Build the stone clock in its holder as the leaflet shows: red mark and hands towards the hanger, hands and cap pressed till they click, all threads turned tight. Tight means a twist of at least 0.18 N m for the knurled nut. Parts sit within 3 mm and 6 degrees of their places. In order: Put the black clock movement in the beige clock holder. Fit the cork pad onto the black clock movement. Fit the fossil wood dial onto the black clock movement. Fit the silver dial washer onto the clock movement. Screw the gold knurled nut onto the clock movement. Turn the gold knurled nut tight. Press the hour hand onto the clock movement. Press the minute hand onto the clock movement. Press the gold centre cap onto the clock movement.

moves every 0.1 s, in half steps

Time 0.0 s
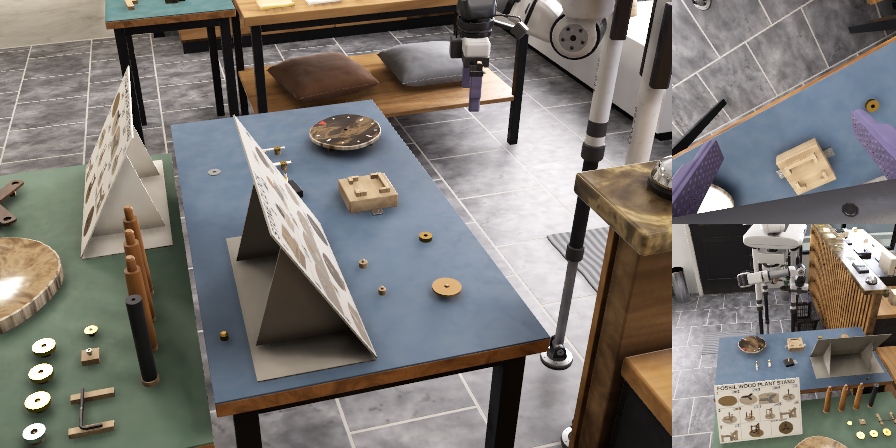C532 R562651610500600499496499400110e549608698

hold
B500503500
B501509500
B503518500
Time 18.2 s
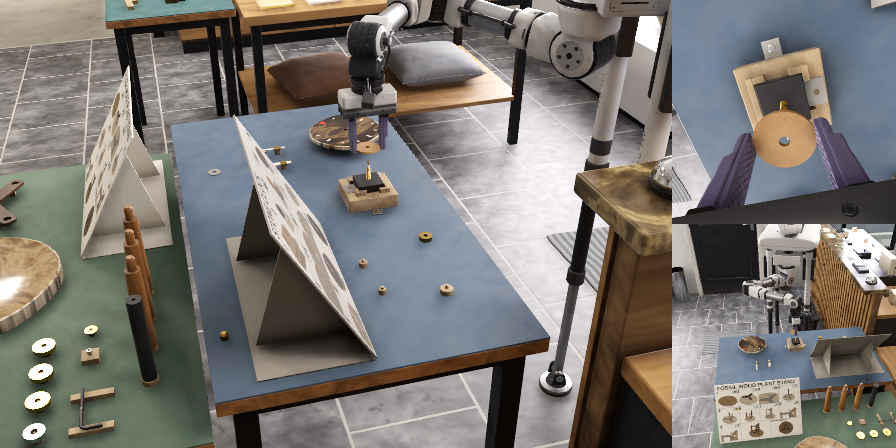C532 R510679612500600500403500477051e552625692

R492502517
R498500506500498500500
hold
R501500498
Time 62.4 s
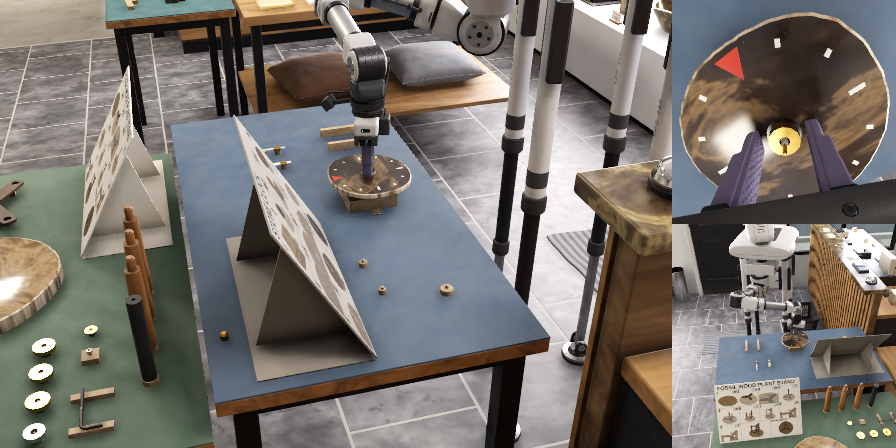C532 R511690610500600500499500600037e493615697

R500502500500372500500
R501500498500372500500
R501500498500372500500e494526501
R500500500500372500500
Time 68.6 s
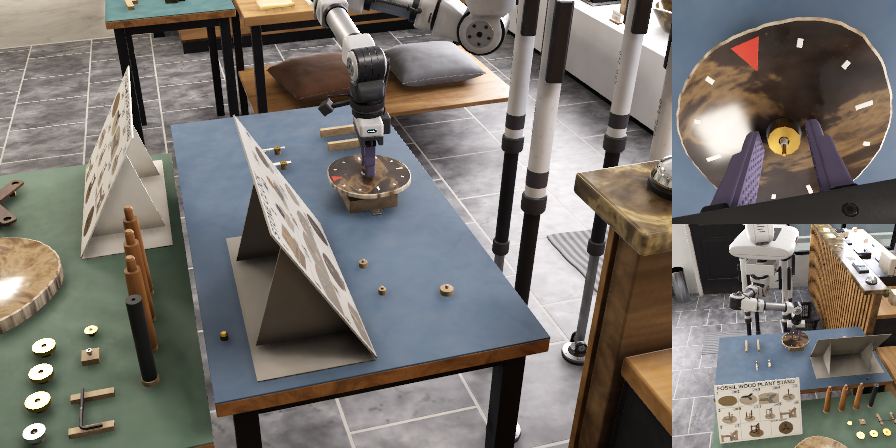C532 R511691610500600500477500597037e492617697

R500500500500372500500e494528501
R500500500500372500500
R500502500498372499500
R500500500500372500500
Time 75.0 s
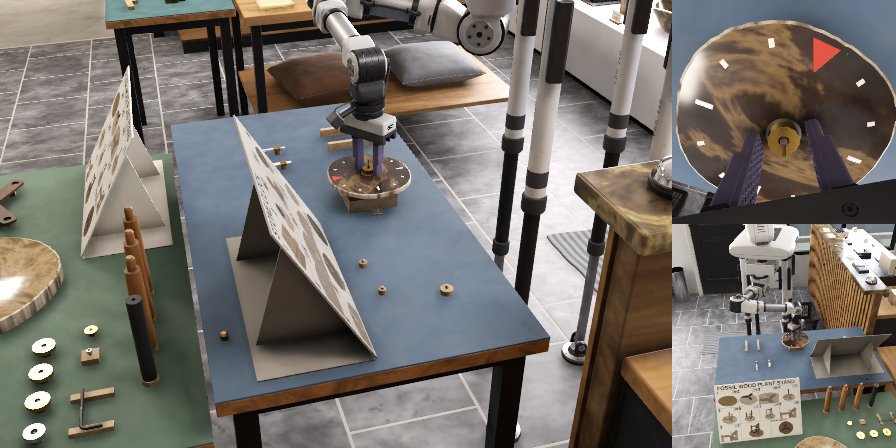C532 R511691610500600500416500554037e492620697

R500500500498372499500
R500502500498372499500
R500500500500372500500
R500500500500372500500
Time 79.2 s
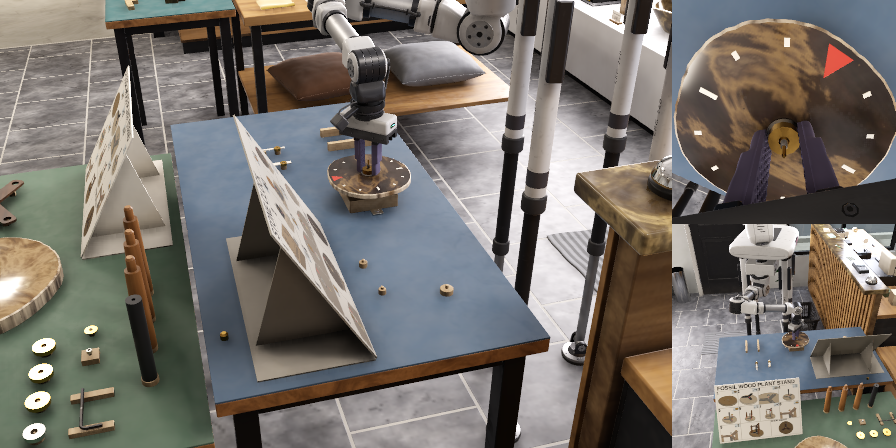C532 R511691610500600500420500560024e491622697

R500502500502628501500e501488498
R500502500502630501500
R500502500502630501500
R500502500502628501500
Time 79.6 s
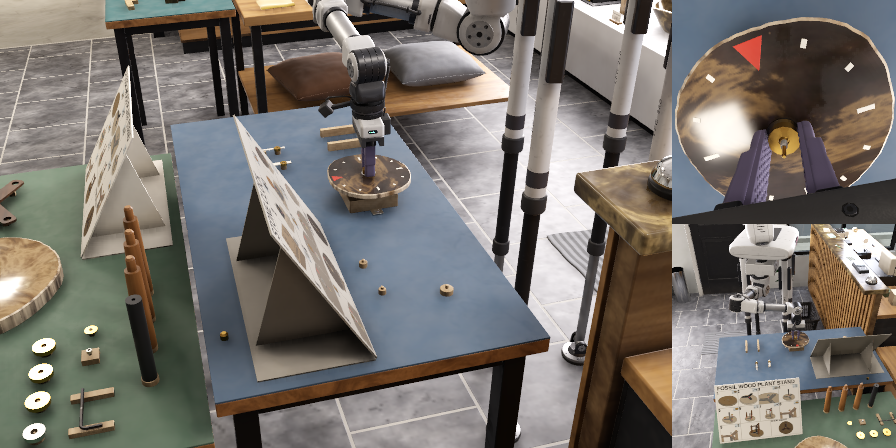C532 R511691610500600500496500600024e492618697

R500502500502628501500
R500502500502628501500
R500502500502620501513
R500502500502578501500
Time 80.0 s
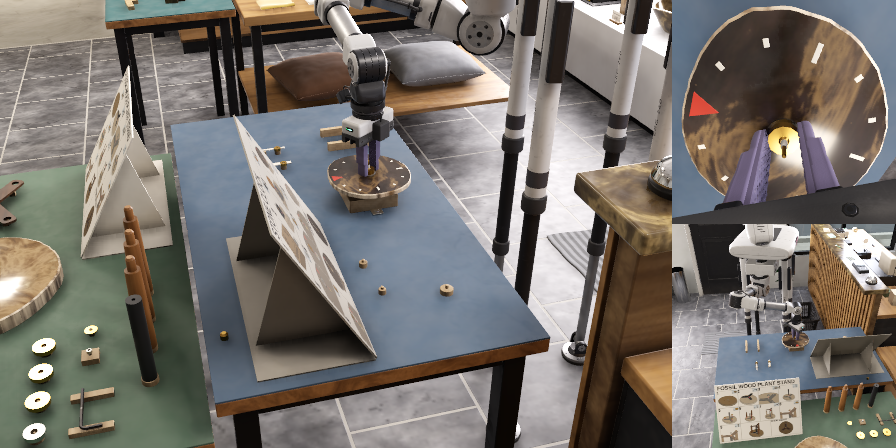C532 R511691610500600500574500568024e493613696

R500502500501522498500
R500502500501456498500
R500500500501408498500
R500498500500382500500e493528505
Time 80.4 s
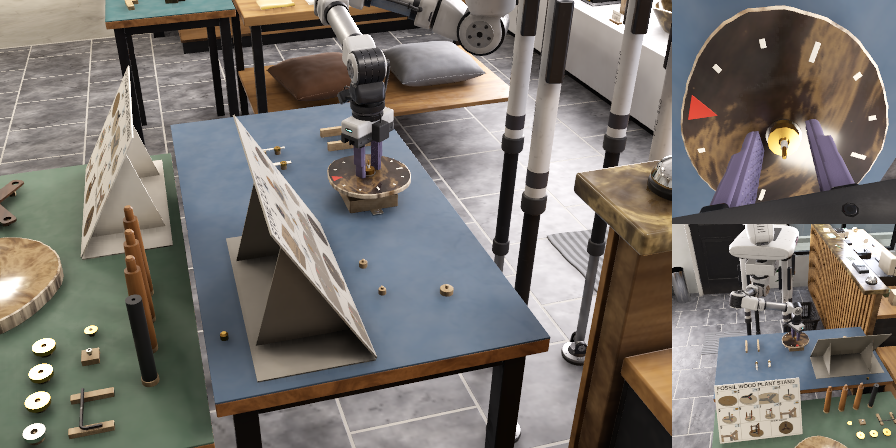C532 R511692610500600500569500572037e493614696

R500500500498376499500
R498500499498376499500
R500500500500376500500
R500500500500376500500
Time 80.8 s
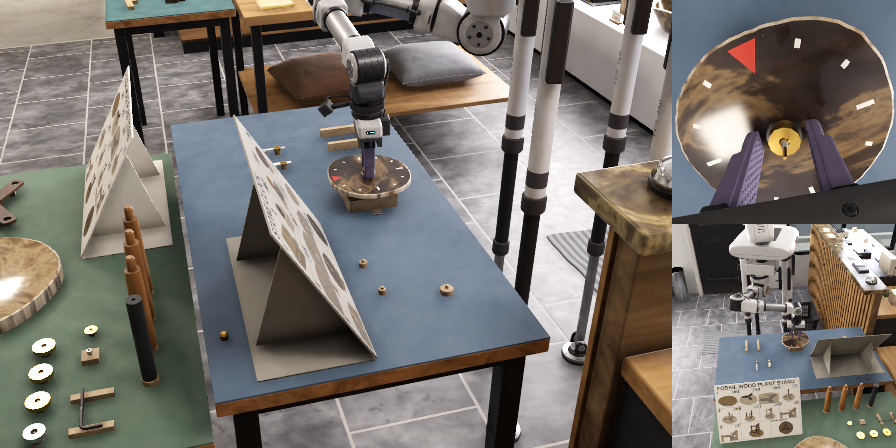C532 R511691610500600500492500600037e492619697

R500500500500376500500
R498500499498376499500
R500500500498376499500
R500500500500376500500
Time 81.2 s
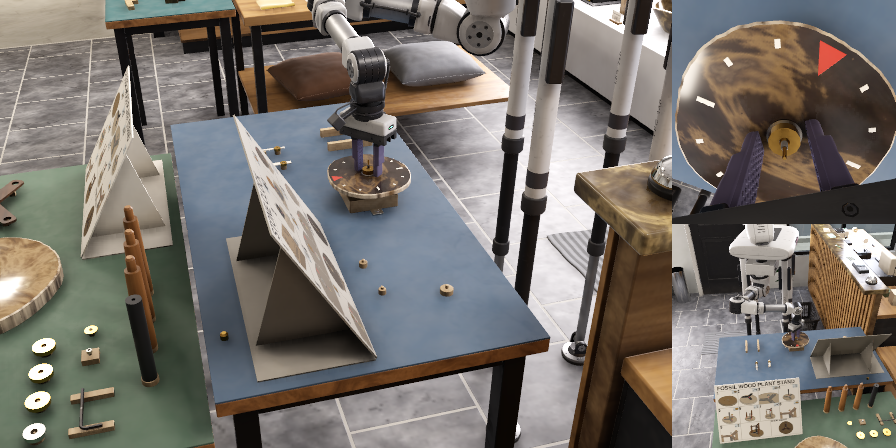C532 R511691610500600500413500550037e491622697

R500500500500376500500
R500500500500376500500
R500500500500378497500
R500500500501378498500
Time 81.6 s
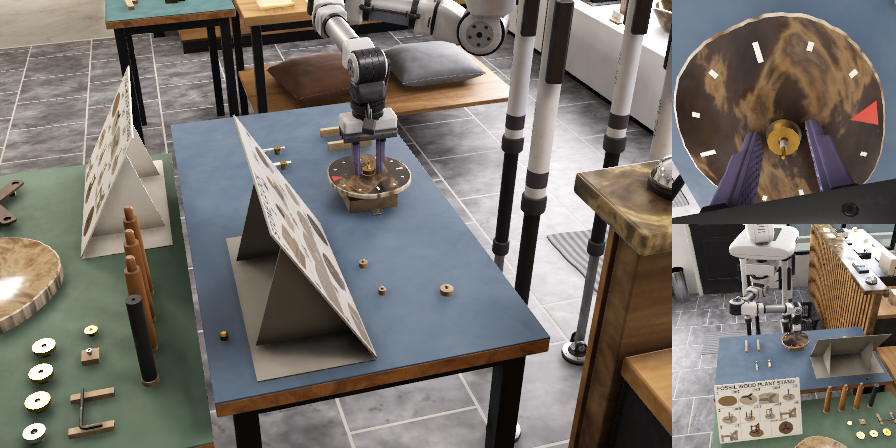C532 R511691610500600500405500468037e491625698

R500500500500376500500
R500500500498376499500e498520506
R500500500498376499500
R500500500500376500500
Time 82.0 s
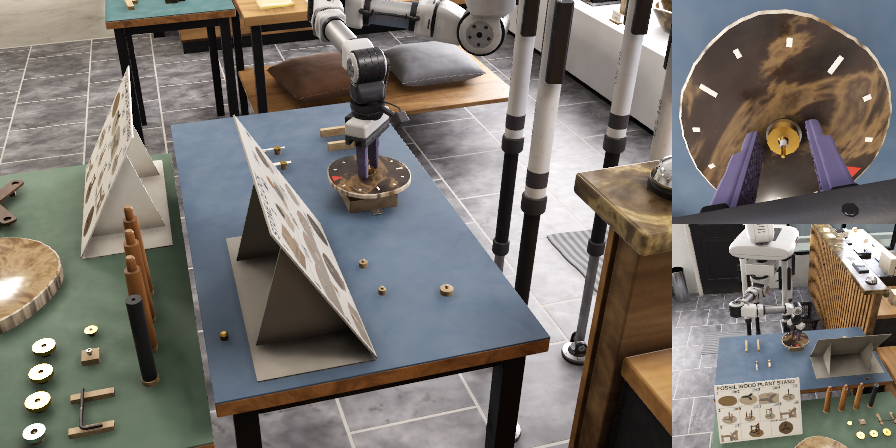C532 R511691610500600500452500412037e491629698

R500500500500376500500
R500500500501376498500
R500500500501384498475
R500500500500424500500
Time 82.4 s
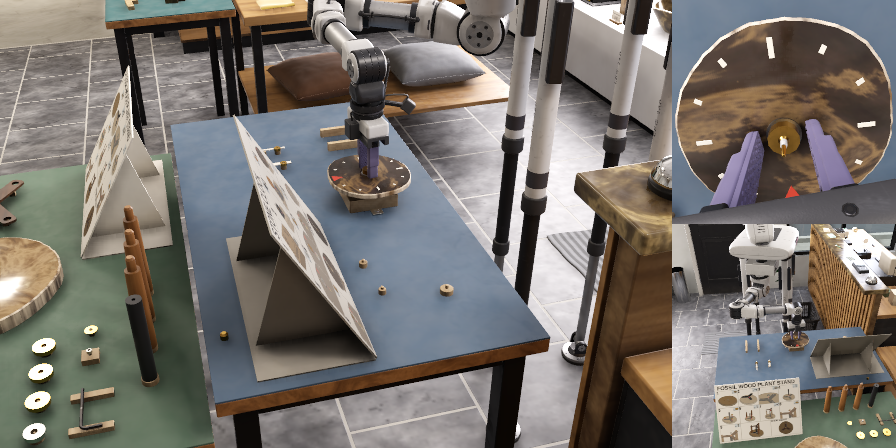C532 R511691610500600501544500410037e490630698

R500500500500468500500
hold
hold
hold
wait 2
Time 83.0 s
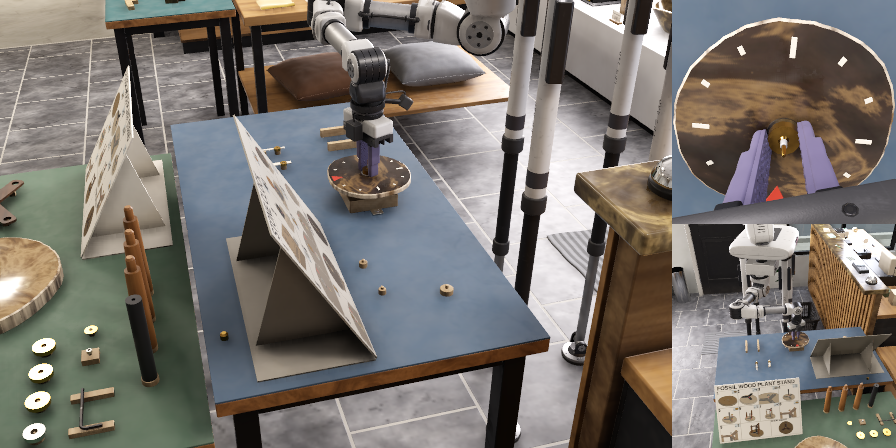C532 R511691610500600500556500417024e490630698

R500500500500542500500
R500500500500584500500e500500500
R500500500500608500500
R500500500500608500500
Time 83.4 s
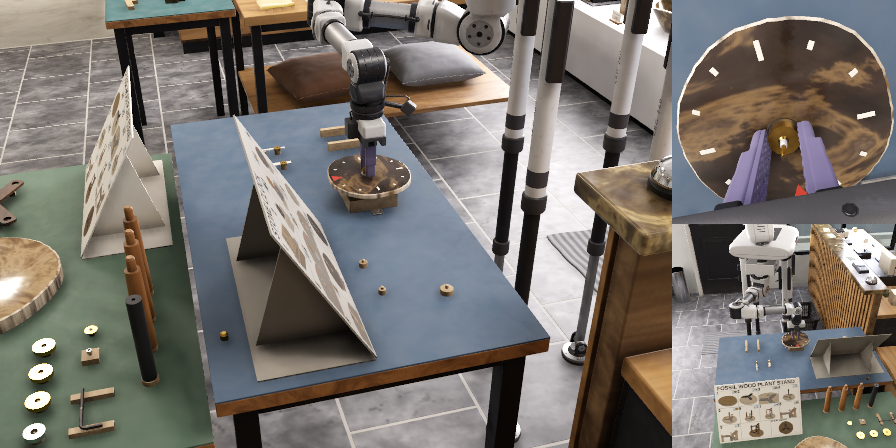C532 R511691610500600500514500401024e490630698

R500500500502608501500
R500500500502610501500
R500500500502610501500
R500502500500610503500
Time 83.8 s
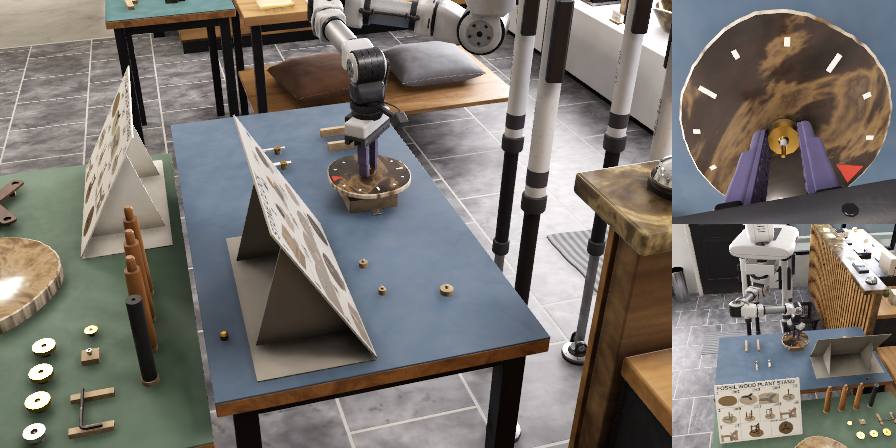C532 R511691610500600500442500418024e491627698

R500502500502608501500
R500502500500604500500e501496498
R500500500500582500500
R500500500500558500500
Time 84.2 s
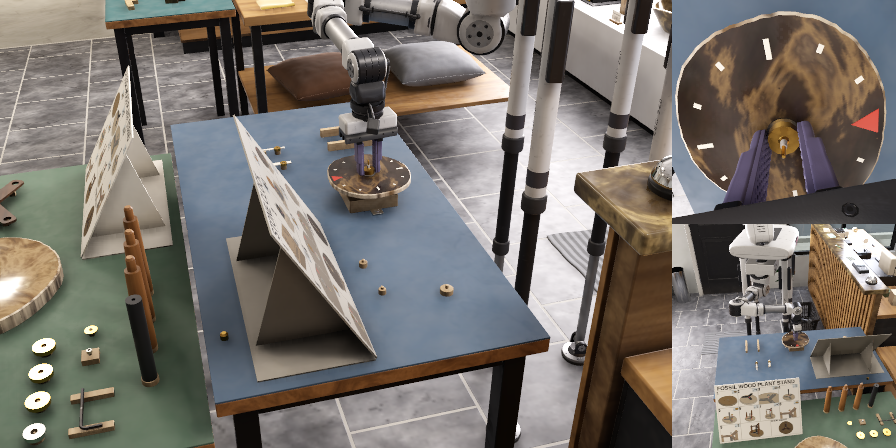C532 R511691610500600500404500474024e491626698

R500500500500544500500
R500500500500540500500
R498500499500540500500
R498500499500540500500
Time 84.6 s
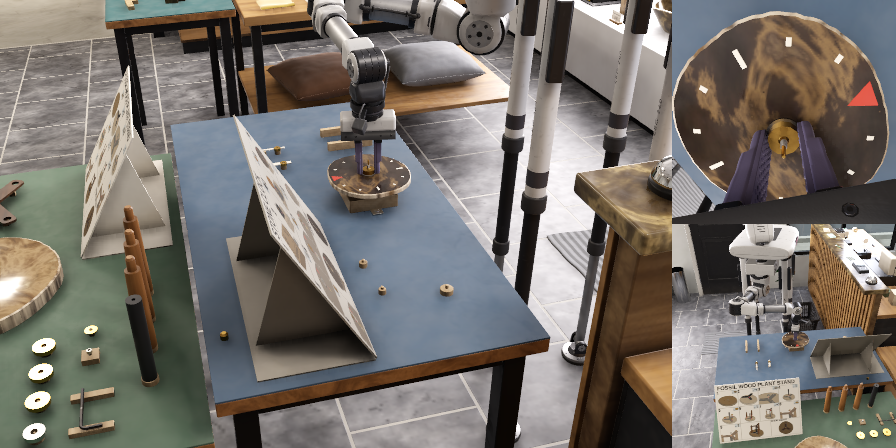C532 R511691610500600500400500499024e491625698

R498500499502540501500
R500500500502540501500
R500500500500540500500
R498500499499540502500
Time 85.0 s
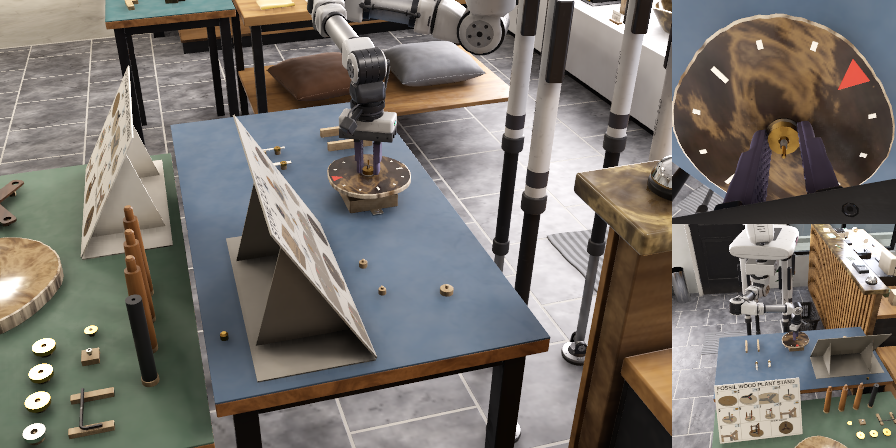C532 R511691610500600500405500530024e491623697

R498500499500540500500
R498500499500540500500
R500500500500530500500
R500500503500520500500
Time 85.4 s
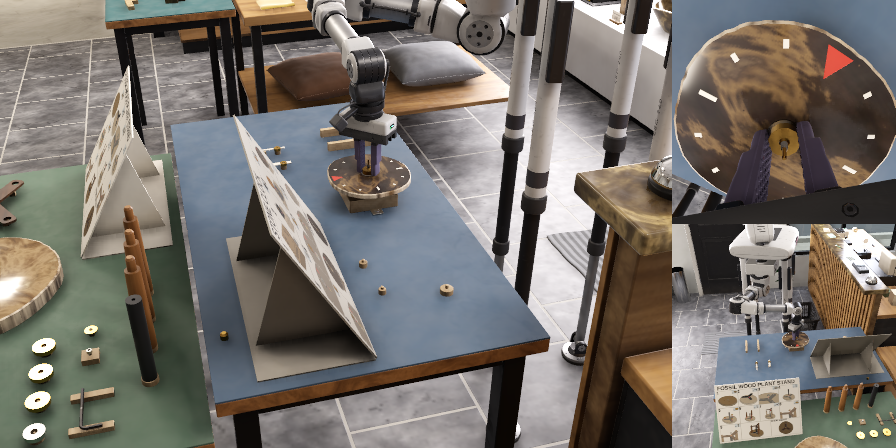C532 R511691610500600500415500552023e491622697

R502500501500514500500
R500500500502514501500
R500500500502514501500
R500500500500514500500
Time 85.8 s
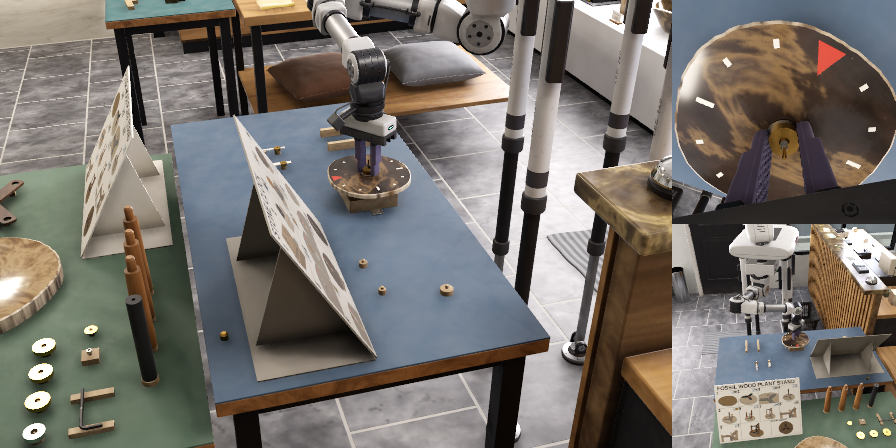C532 R511691610500600500420500560023e491621697

R500500500500514500500e499506504
R500500500500514500500
R500500500500514500500
R500500500500514500500
